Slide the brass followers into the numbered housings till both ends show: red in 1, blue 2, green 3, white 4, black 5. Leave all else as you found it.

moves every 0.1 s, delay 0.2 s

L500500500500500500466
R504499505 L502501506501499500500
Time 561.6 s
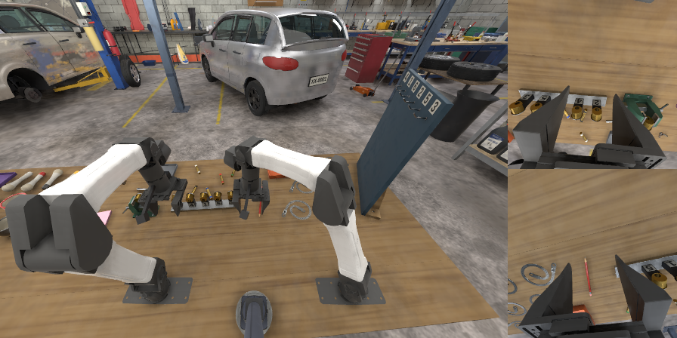C542 R496633340499600500400499500075 L424628335500600500400500500075

R511498512502500500500 L504502516503498501500
R520497519 L508505530505496501500
R529496526502499501500 L513507543506495501500
R536495531502499501500 L518510553507494501500
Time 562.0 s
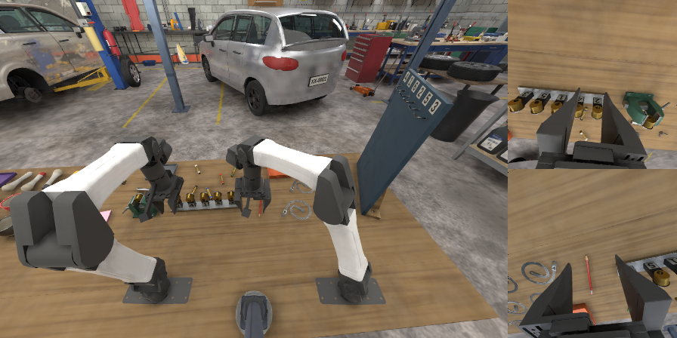C542 R500633343499600501400499501075 L426629340500600502400500498041

R541495535503500501500 L520511558508493502500
R545495538 L521512561508492502500
R546496539502500501500 L521513561509491502500
R545496538502499501500 L521516561509491502500
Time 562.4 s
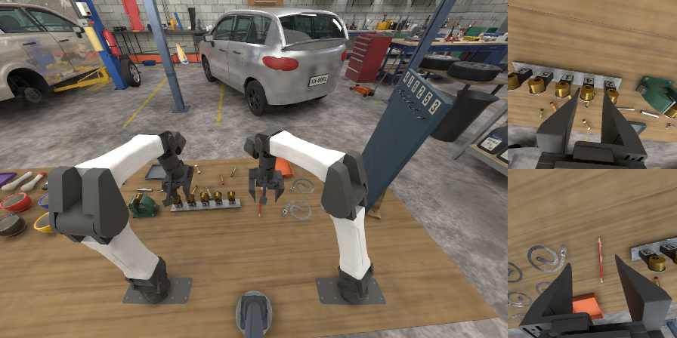C542 R514631355498600503400498501075 L433632360498599511401499490041

R541497534 L521517559509491502500
R534497529501499501500 L521519558509491503500
R528498524 L522521558510491503500
R519499516500500501500 L522523558509492503500
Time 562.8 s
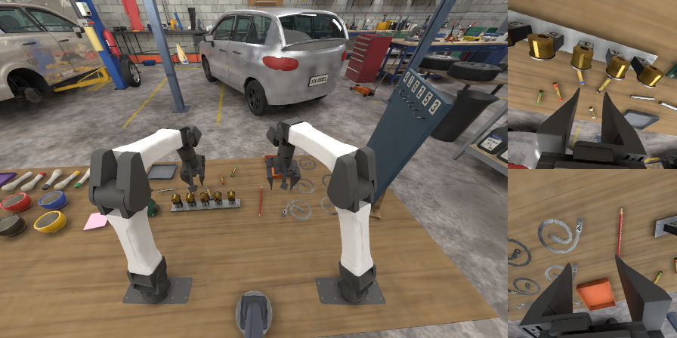C542 R530630369497600506400497500075 L441638382493597522402498479041

R510500507500500501500 L523523557509492502500
L522523554509493502500
R500500500 L521522551509494502500
L517519541507495502500
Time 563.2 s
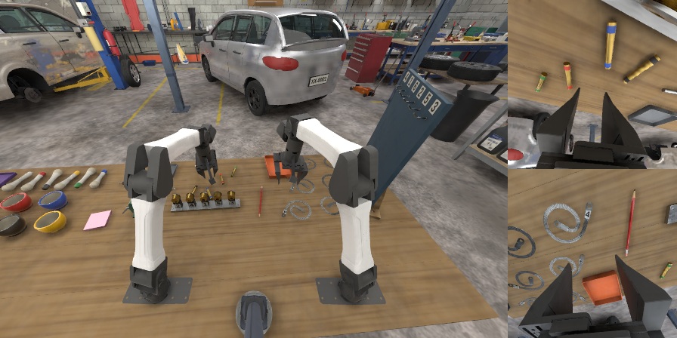C542 R535630373496600507400496501075 L449646403488594532405498469041

L512514530505496501500
L507509518503497501500
L504505510
L501503505
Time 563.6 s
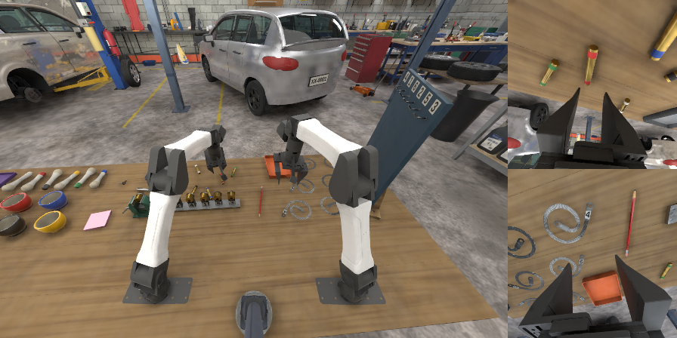C542 R535630373496600507400496501075 L455652415485591538407499465041

hold
hold
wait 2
L502510498499499500500
L504519497499498500489
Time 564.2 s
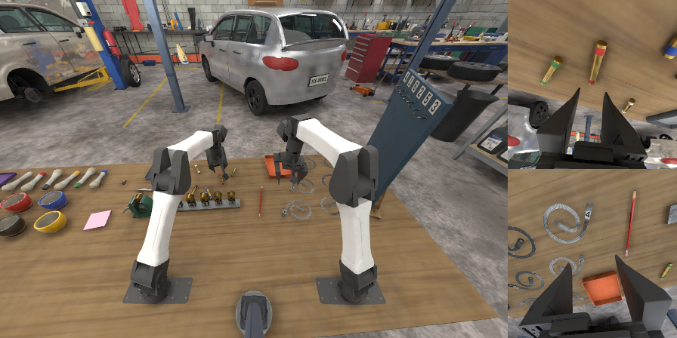C542 R535630373496600507400496501075 L455652416485591539407499464041

L504521498
L503516499
L501510500
hold
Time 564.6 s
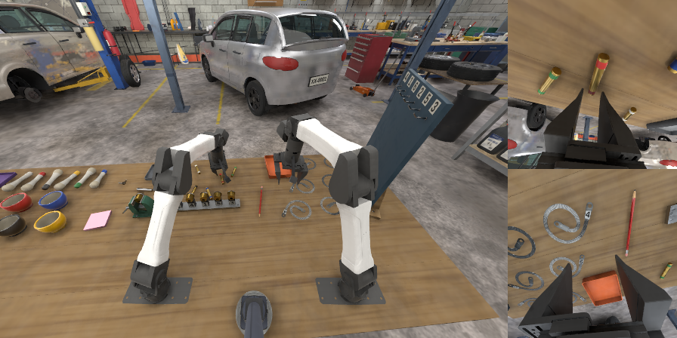C542 R535630373496600507400496501075 L456658415484591538407499463030

L500503500500500500500
L500503500500500500470
hold
L500503500
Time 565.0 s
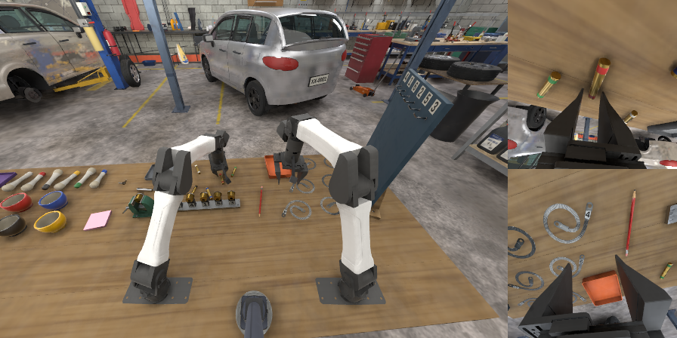C542 R535630373496600507400496501075 L456659415485591538407500463017

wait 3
L498494494498502499500
L496485488497504499500
L494477480496507498500
L491474475495509498500
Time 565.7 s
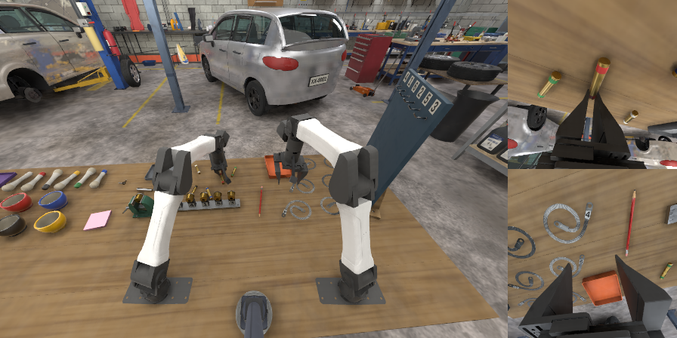C542 R535630373496600507400496501075 L456658414485592537407500464011

L488478469493510498500
L485483464492510498500
L484488461492509499500
L485491461492509499500
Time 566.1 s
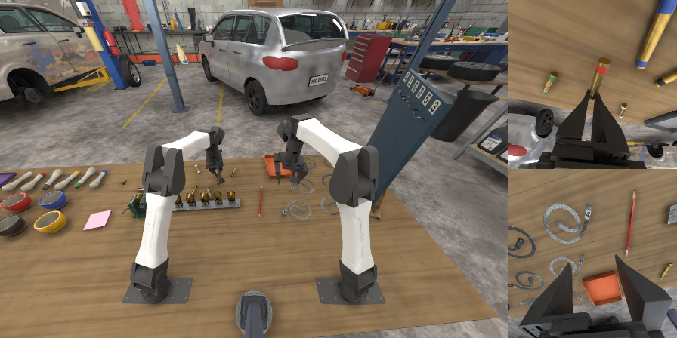C542 R535630373496600507400496501075 L452650405491595531403499474011

L487495468493508499500
L490498476494506499500
L494499485496504499500
L497499490
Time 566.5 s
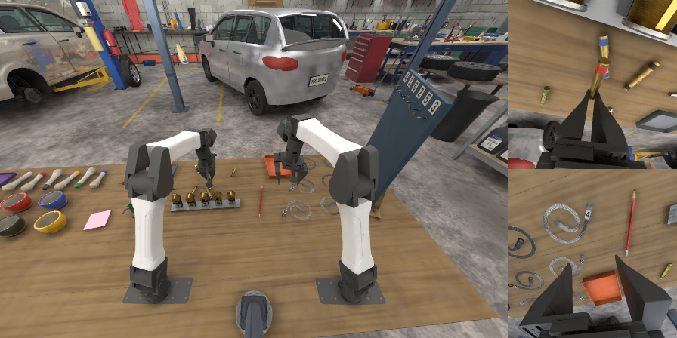C542 R535630373496600507400496501075 L447647392495597523401498485011

hold
hold
hold
hold
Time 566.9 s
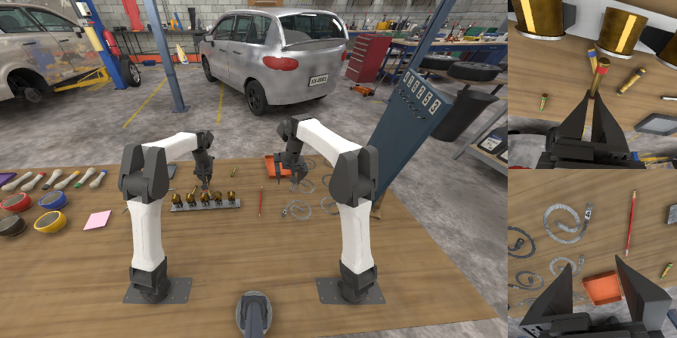C542 R535630373496600507400496501075 L446648389496598521401498487011

hold
L499499495499501499500
L498500492498501499500
L500500491498501499500
L502499491
L501499490499500500500
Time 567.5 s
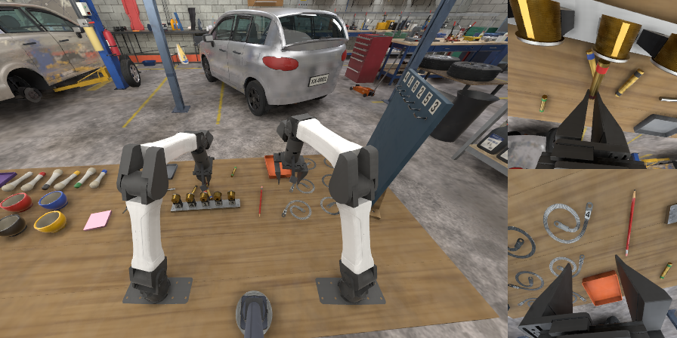C542 R535630373496600507400496501075 L445648387496598519401499487011

L499498490500500501500
L499497490504500502500
L499495489509500502500
L499494487510500501500
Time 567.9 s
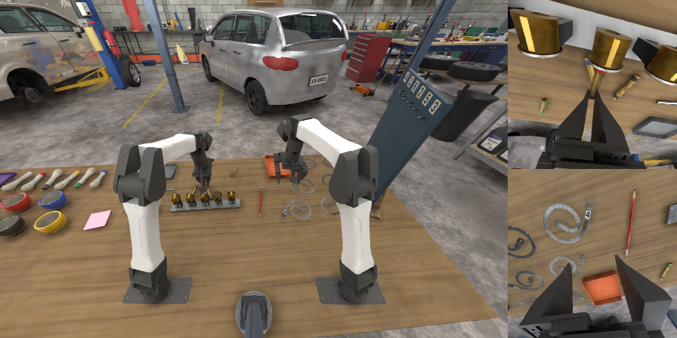C542 R535630373496600507400496501075 L446648385496598521401499488011

L499495484508500501500
L499497485504500501500
hold
hold
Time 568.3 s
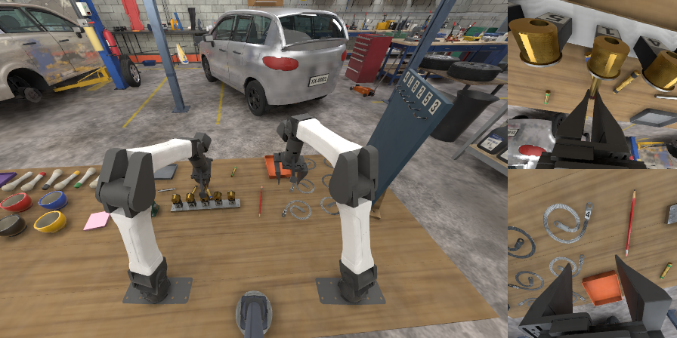C542 R535629373496600507400496501075 L446645384495593536401499487011

hold
L499500488498500500509
L499500482499500500500
L499500479
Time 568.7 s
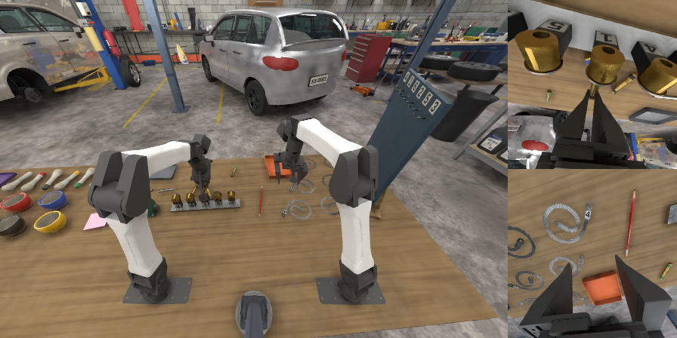C542 R535629373496600507400496501075 L446645383495593537401500487011

L499500479
L500500483499500501500
L500500487500500501500
hold
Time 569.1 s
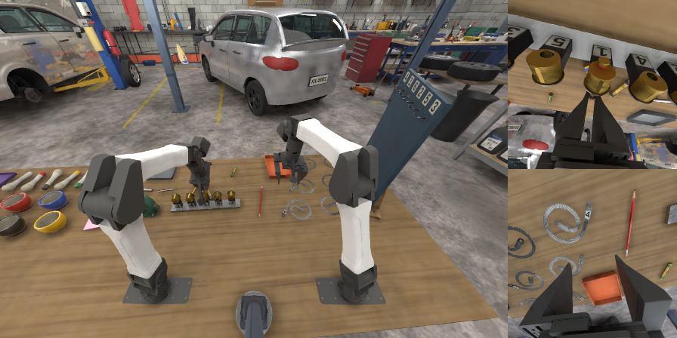C542 R535629373496600507400496501075 L446645377496593538401500487012

L499500496
hold
hold
L499500498500499500529
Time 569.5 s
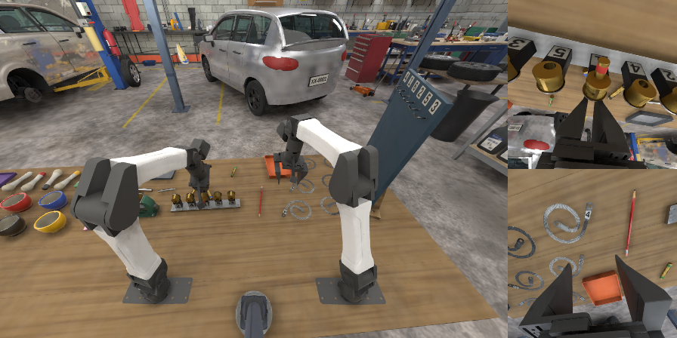C542 R535629373496600507400496501075 L446645375495592538401500488012

hold
L499500499
hold
hold
hold
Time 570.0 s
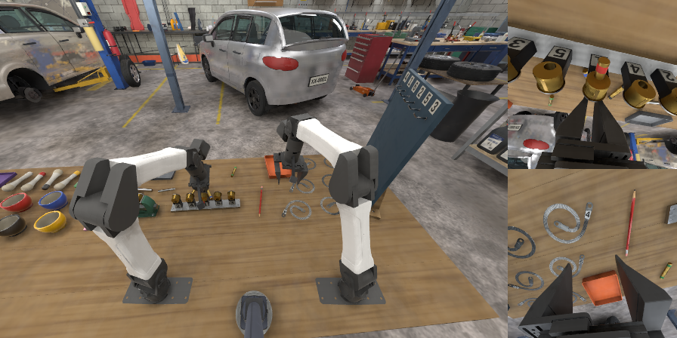C542 R535629373496600507400496501075 L446645375495592538401500487021

hold
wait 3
L499503507495494499500
L498507514490489497500
L498511521487485496500
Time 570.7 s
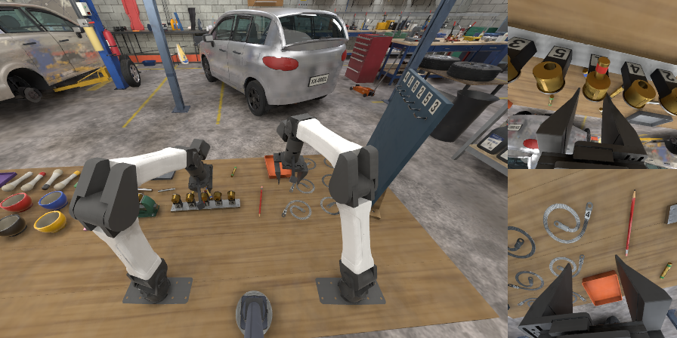C542 R535629373496600507400496501075 L446645375495593537401500485041

L497513523486484496500
L496515525486484496500
L496516524486485496500
L496514519487485497500
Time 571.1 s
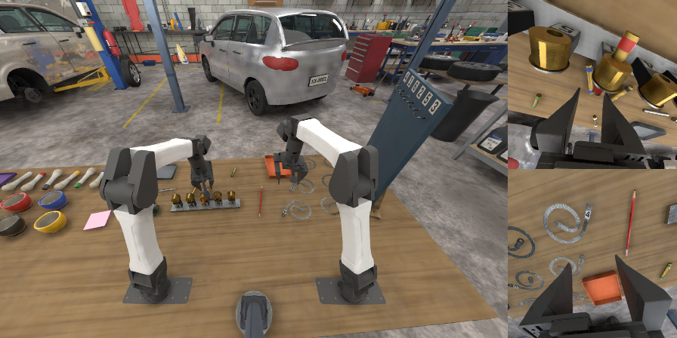C542 R535629373496600507400496501075 L445650384494598520406501466041

L497511514489487497500
L498507509492490498500
L499505505495494498500
hold
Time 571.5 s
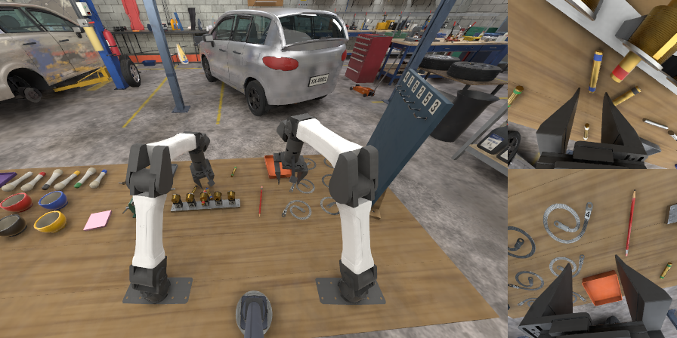C542 R535629373496600507400496501075 L444654390495600505412498452041

hold
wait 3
L500508499500499501500
L499516498500499501489
L498518498
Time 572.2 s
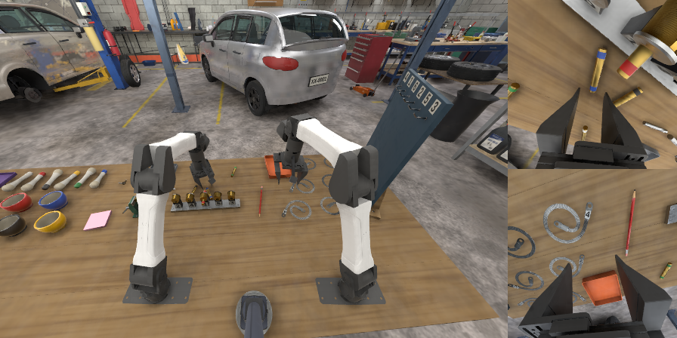C542 R535629373496600507400496501075 L443654391496600503413498450041

L500514499
hold
hold
L500503500500499501470
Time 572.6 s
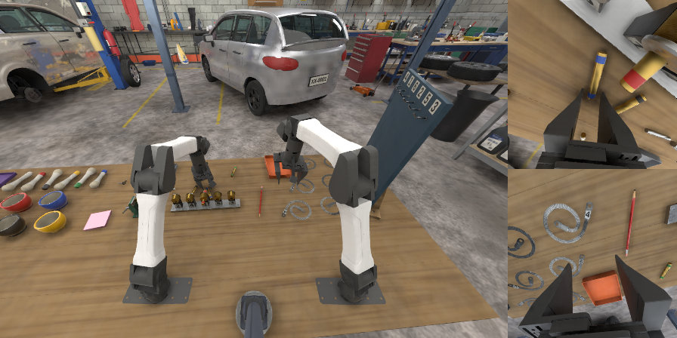C542 R535629373496600507400496501075 L443659390495600503414497450030

hold
hold
hold
hold
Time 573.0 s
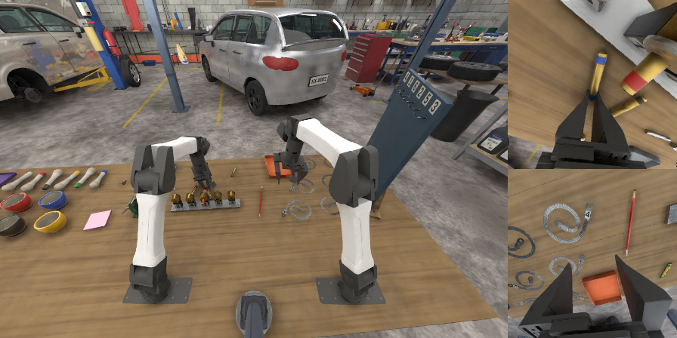C542 R535629373496600507400496501075 L443659390495600503414497449012

hold
L494493503502503500500
L488484505504506500500
L480475504505510500500
L473472500505513500500
L467472495506515501500
L464474492508516501500
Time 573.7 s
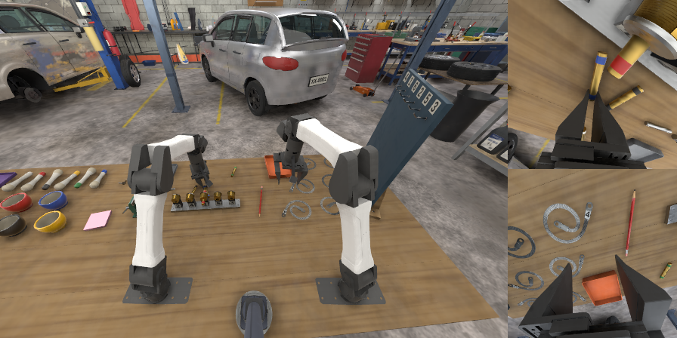C542 R535629373496600507400496501075 L438654391495600508410499457012

L463477491508516502500
L464481491508515502500
L470486492507512502500
L478490494506509501500
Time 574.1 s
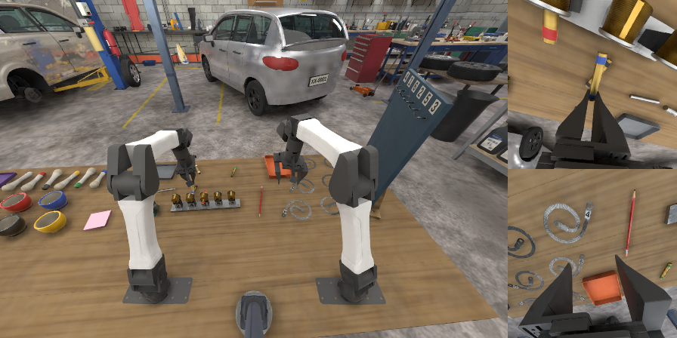C542 R535629373496600507400496501075 L425645389495598518403500475012

L487494496504506500500
L493496498502504500500
L497498499
hold
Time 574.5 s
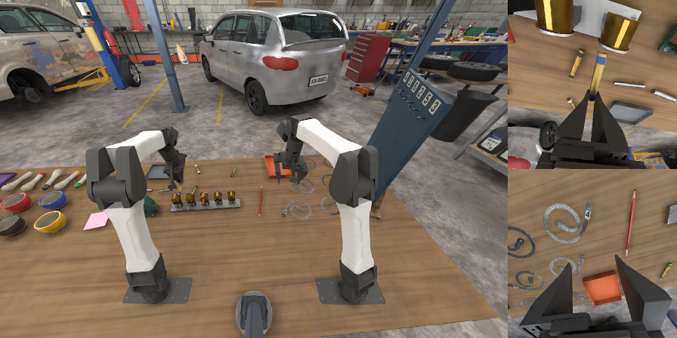C542 R535629373496600507400496501075 L417642386496597524401500486012

L500499501501501500500
hold
hold
hold
L502498498500502499500
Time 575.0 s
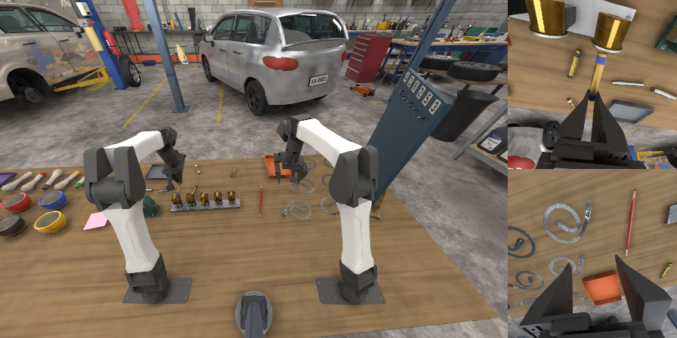C542 R535629373496600507400496501075 L416642386496597525401499487012

L503498495499503499500
L503499493
L502500492498501500500
L501501490496501500500
L501501489493501500500
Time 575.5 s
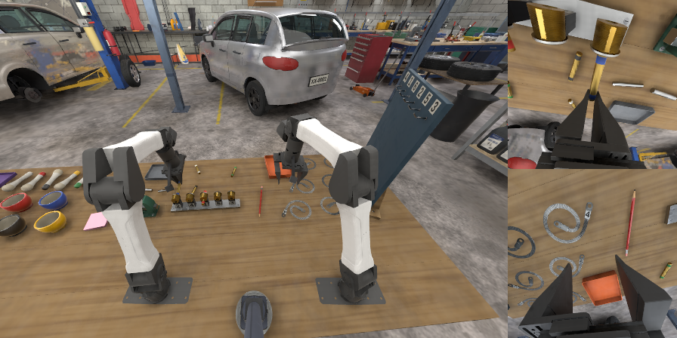C542 R535629373496600507400496501075 L417642384497597523401500489012

L501503488488500499500
L501505486482500499500
L501506484481500499500
L500505482482500500500
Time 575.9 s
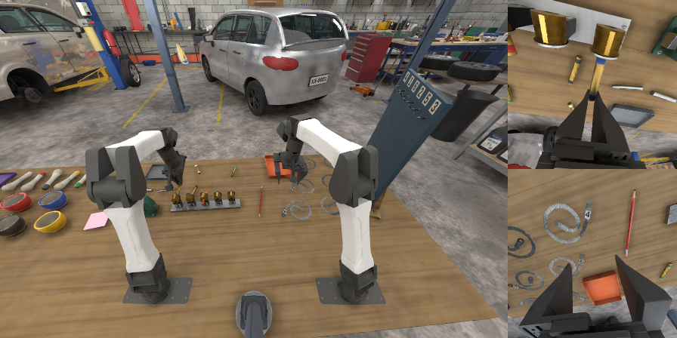C542 R535629373496600507400496501075 L417643383497599515401499489012

hold
L501500487491500500500
hold
hold
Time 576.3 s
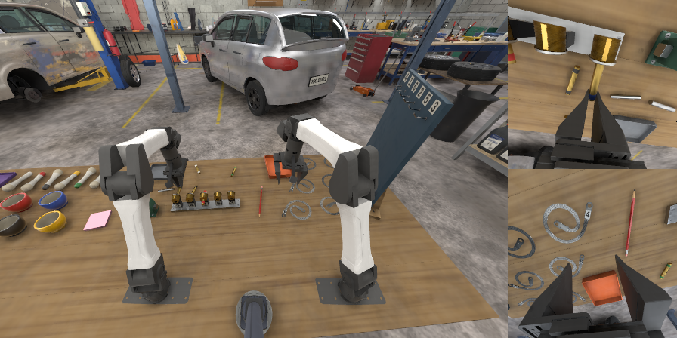C542 R535629373496600507400496501075 L417645381497600502401498490012

L500499488498500500509
L500500483498499500500
L500500481499499500500
L501500481
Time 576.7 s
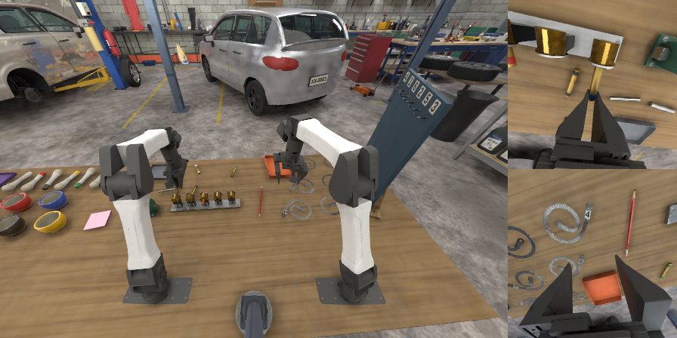C542 R535629373496600507400496501075 L417645379498600501401498489012

L501499480
L501499480497500500508
L501499483
L501499486498500500500
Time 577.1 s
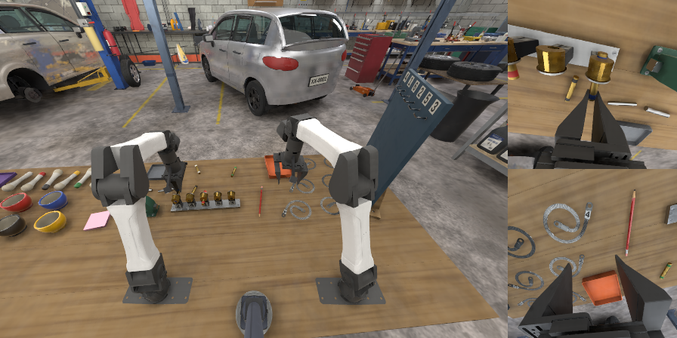C542 R535629373496600507400496501075 L417645374497600503401498489012

hold
hold
hold
hold
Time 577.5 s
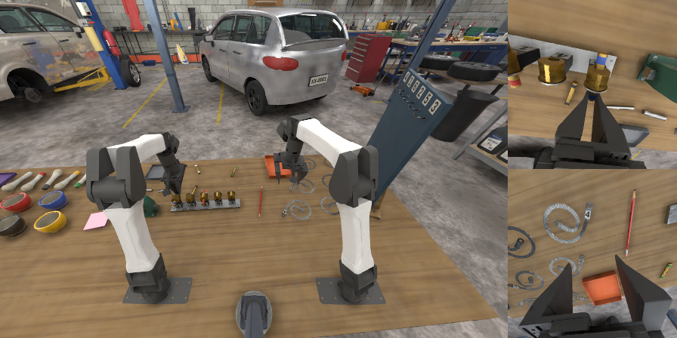C542 R535629373496600507400496501075 L417645372497600503401497489012

hold
L500499495499500500529
hold
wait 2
L500499497
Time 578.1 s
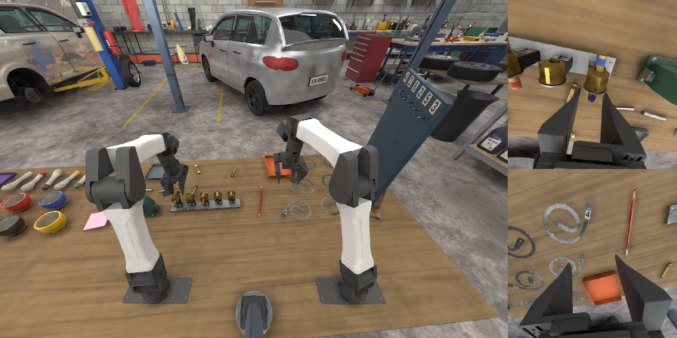C542 R535629373496600507400496501075 L417645372497600503401497489041

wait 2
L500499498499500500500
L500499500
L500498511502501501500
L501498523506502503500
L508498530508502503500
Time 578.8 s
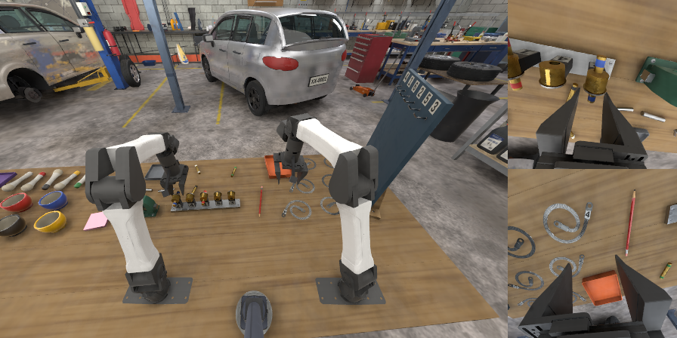C542 R535629373496600507400496501075 L418645372497600502401497489041

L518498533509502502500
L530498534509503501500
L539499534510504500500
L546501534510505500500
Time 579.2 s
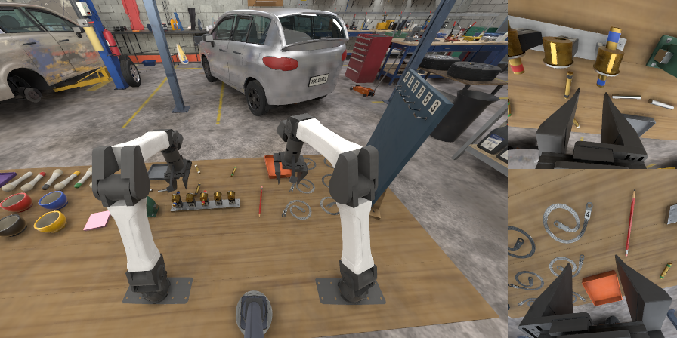C542 R535629373496600507400496501075 L422644382495599512400496492041

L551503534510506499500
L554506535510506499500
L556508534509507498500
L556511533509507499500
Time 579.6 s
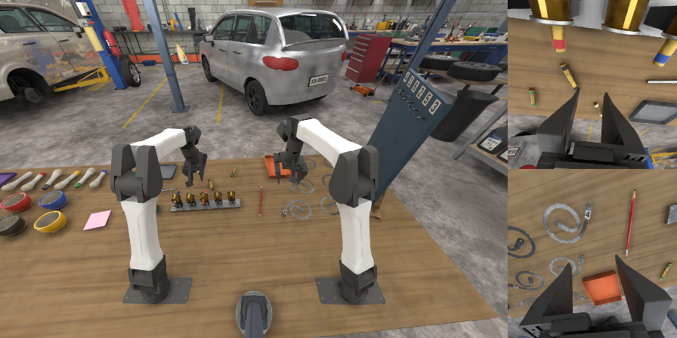C542 R535629373496600507400496501075 L439644394497597525400497499041

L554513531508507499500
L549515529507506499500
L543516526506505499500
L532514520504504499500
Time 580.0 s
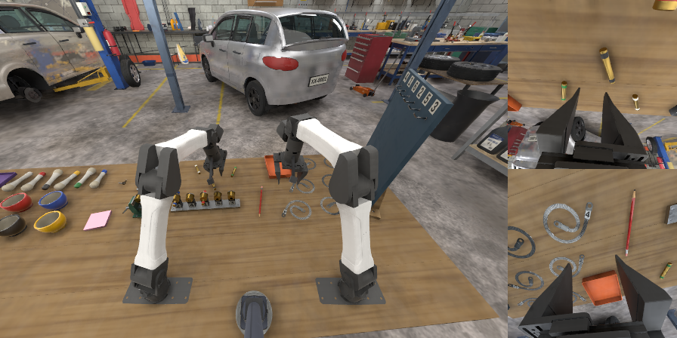C542 R535629373496600507400496501075 L459648406502594535400499508041

L521511514503503500500
L513507509502502500500
L507505506
hold
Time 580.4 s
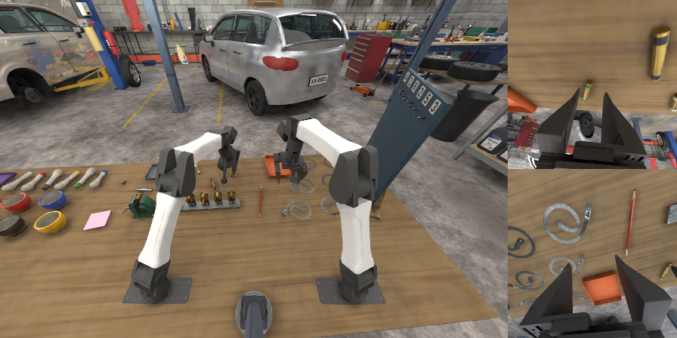C542 R535629373496600507400496501075 L471653412505592539401500513041

hold
hold
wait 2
L500509501500501500500
L500516501499501500489
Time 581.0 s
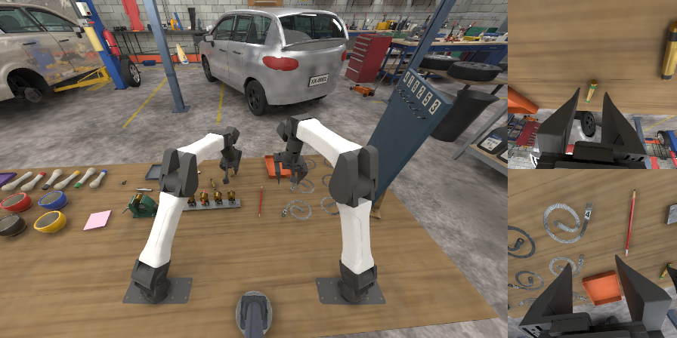C542 R535629373496600507400496501075 L472653413505592539401500514041

L500518500
L500514500
L500509501500501499500
hold
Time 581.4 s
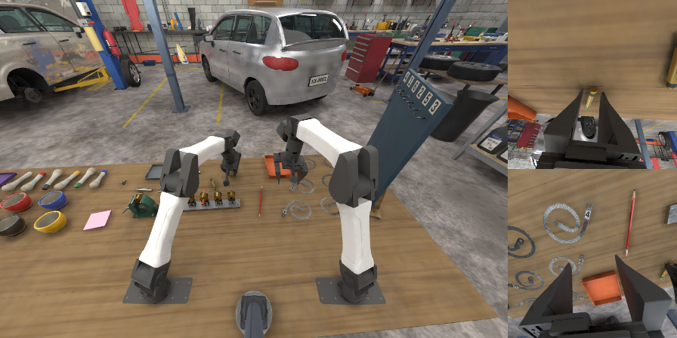C542 R535629373496600507400496501075 L472658413505592539401500514030

hold
L501503501500500500470
hold
L501503501
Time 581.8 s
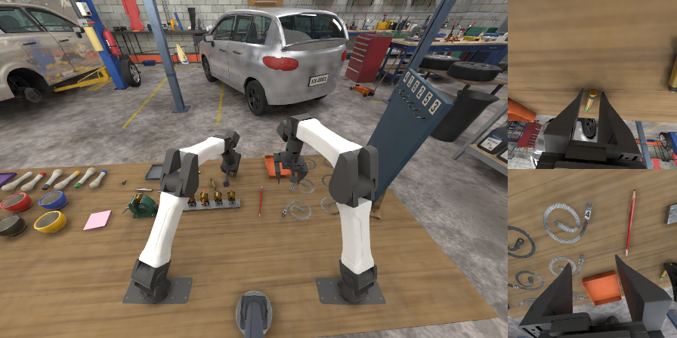C542 R535629373496600507400496501075 L472659413506592539401500515028

hold
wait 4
L501493495501502499500
L503483488503503498500
L502472479505503499500
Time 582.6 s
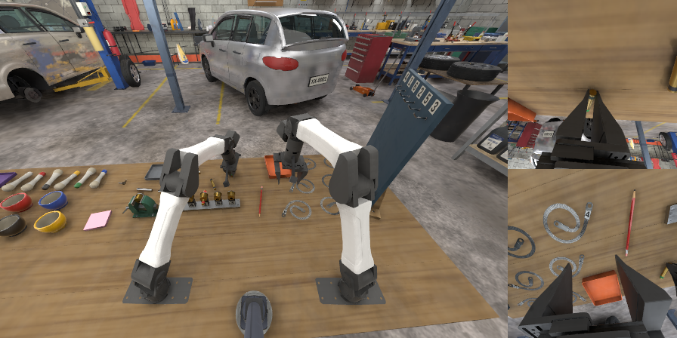C542 R535629373496600507400496501075 L472658413506592539401500515011

L503465472508502499500
L506463463510501499500
L508464456512500498500
L510467451513499498500
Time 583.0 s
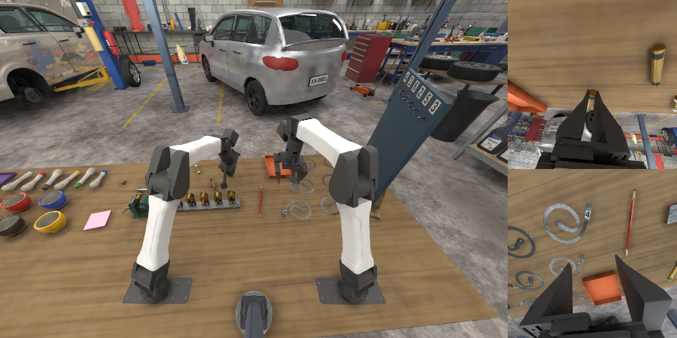C542 R535629373496600507400496501075 L473648402509589545402500518011

L510470448513498498500
L509476445513497498500
L509481443512495498500
L508490441511493498500
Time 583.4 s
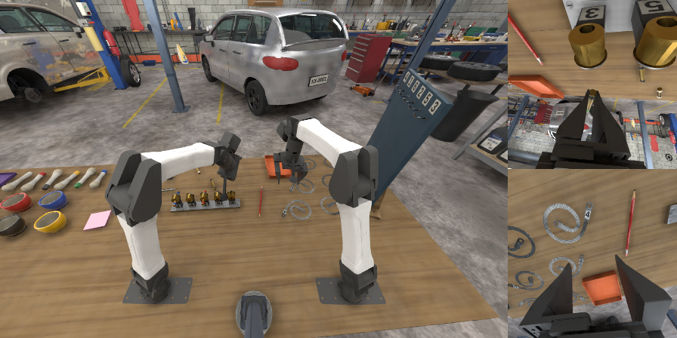C542 R535629373496600507400496501075 L476637383510581558401500517011

L507498442509492498500
L505507444506491498500
L503513449503490498500
L499519457499489499500
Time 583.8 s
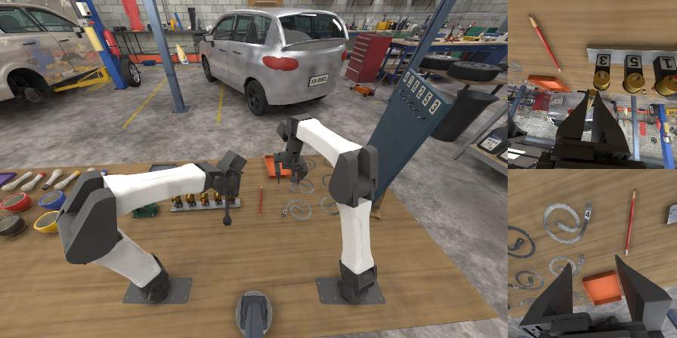C542 R535629373496600507400496501075 L479636361506574567400501508011

L495523468496488500500
L494522482494489500500
L494518494493490499500
L496512500494493499500
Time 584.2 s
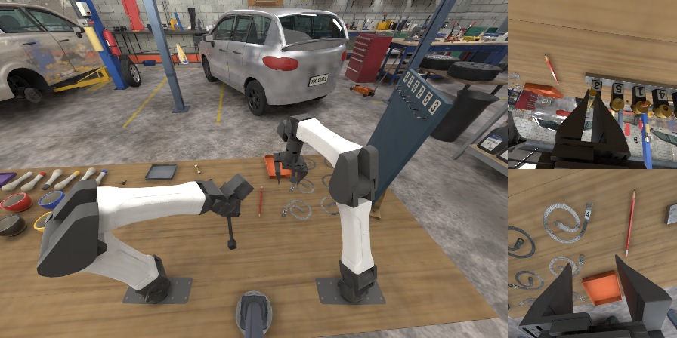C542 R535629373496600507400496501075 L478644348498577564400502495011

L497507501496495499500
hold
L500501501
hold
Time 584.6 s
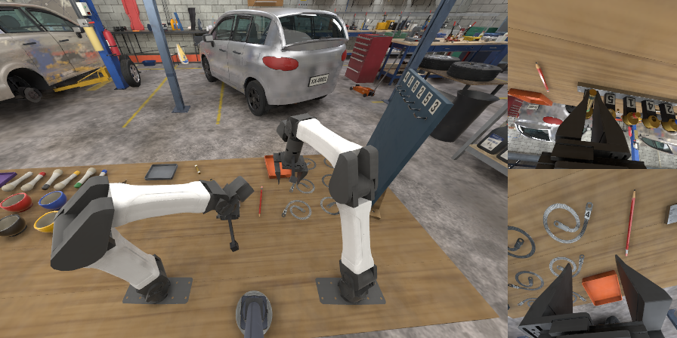C542 R535629373496600507400496501075 L477647347495581559401502488011

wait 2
L500501504501500500500
L499503507
L500501509
L502499509502501499500
L503497509501500498500
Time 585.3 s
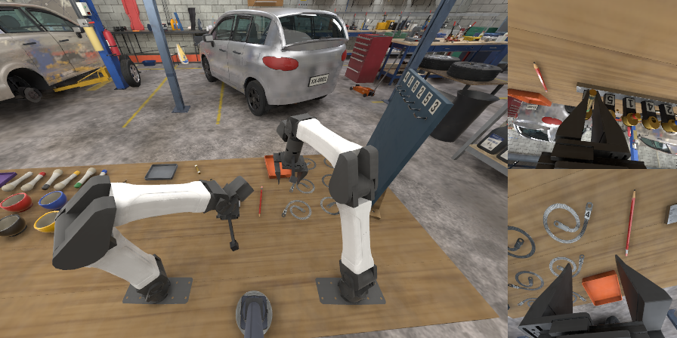C542 R535629373496600507400496501075 L476648349494581559401502488011

L503496509499500498500
L503493509495499498500
L503491510491499498500
L503490512490499498500
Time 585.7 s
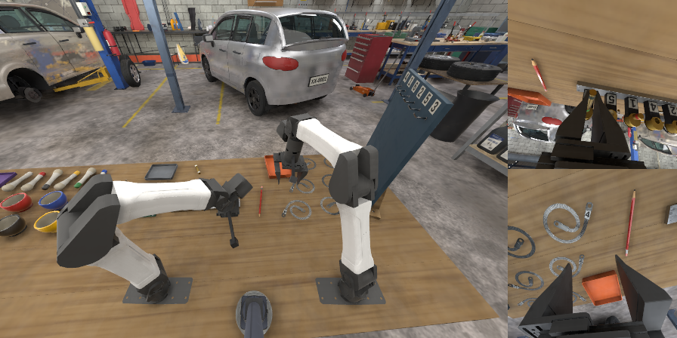C542 R535629373496600507400496501075 L476648350495582557401502488011

L502491515492500498500
L502493515497500498500
hold
hold
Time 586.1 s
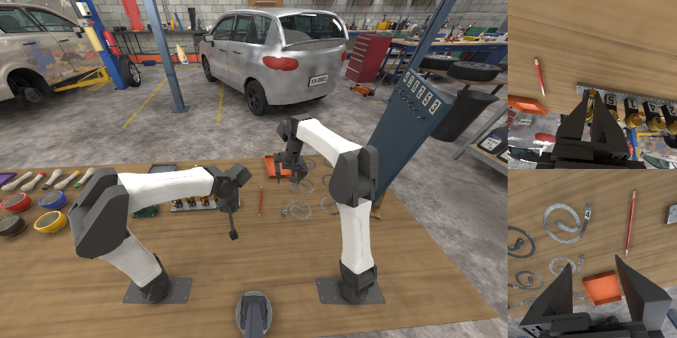C542 R535629373496600507400496501075 L476645352496590543401501487011

hold
L502498514503500499509
L501498521
L501498525
